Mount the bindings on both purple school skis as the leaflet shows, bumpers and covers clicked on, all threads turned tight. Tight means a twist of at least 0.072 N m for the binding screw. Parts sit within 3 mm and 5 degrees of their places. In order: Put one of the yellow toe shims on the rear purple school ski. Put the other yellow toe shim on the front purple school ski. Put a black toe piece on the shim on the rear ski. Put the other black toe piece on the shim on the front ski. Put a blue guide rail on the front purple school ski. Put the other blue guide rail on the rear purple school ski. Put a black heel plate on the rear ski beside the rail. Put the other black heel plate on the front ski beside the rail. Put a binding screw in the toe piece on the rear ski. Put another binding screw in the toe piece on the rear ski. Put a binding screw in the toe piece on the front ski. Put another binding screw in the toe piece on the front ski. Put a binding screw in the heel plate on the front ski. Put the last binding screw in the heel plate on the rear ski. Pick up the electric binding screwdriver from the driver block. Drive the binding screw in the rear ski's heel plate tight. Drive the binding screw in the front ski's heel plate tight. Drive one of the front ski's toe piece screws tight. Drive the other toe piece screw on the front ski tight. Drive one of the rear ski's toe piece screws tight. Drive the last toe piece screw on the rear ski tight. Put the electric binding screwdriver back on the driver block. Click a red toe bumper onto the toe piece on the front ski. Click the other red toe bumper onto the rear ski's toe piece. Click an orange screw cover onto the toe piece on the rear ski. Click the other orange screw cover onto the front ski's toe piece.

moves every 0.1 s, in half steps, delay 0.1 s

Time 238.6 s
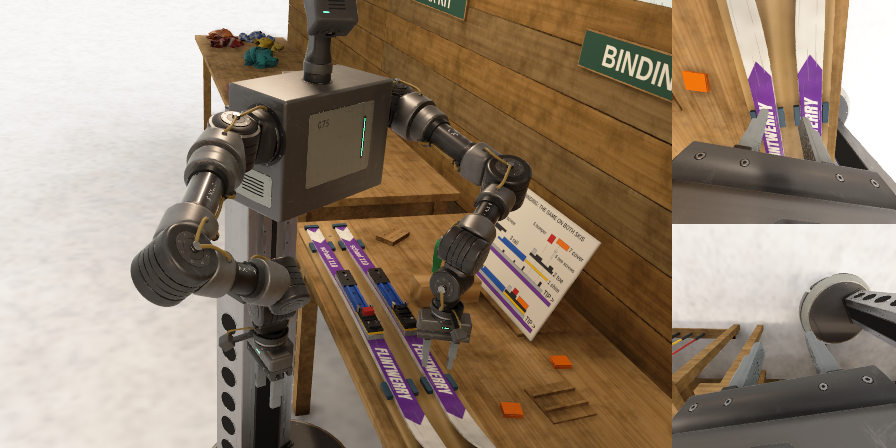C526 R483726510500600500449500586058e448629467 L574725544500600500401500511043e607631589

L526488594500560500500e558460551
L532494612502576501500e564470565
L531498616502584501500e561484573
L529502612502590501500e559496581
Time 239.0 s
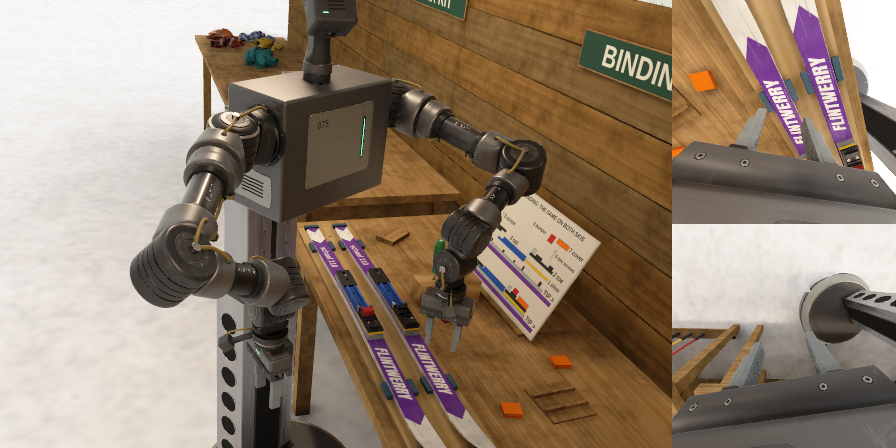C526 R483726510500600500449500586058e448629467 L579723563500600500415500553049e619625602

L527508604502588501500e551502579
L527510600502588501500e542498574
L525514599500590500500e538498573
L525516596500590500500e534500573
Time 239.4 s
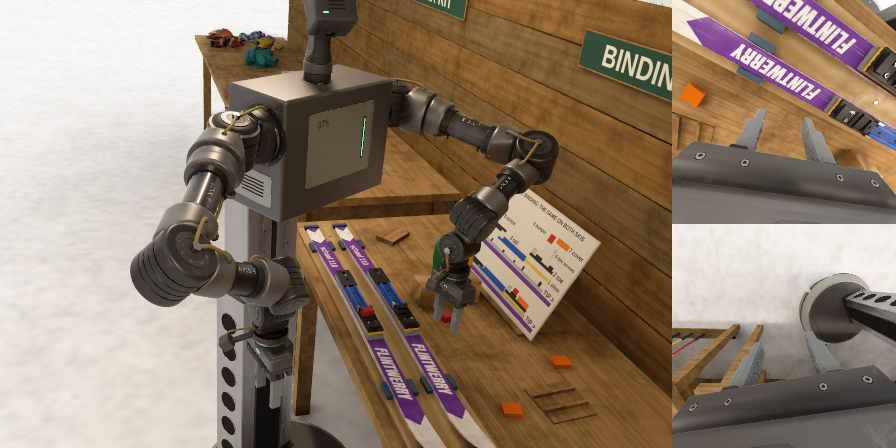C526 R483726510500600500449500586058e448629467 L585724584500600500462500593049e628625617

L524518598502592501500
L525520596501590503500
L525526599499590502500
L526532601500590500500e520536623
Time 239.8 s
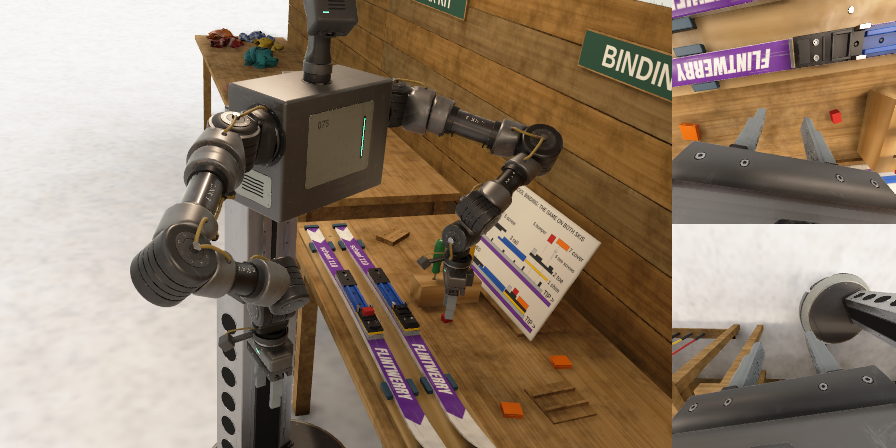C526 R483726510500600500449500586058e448629467 L590728604500600500525500597049e634627636

L526536601500588500500e508544632
L526546601500584500500
L523550595499574502500
L517546570500554500500e488528595
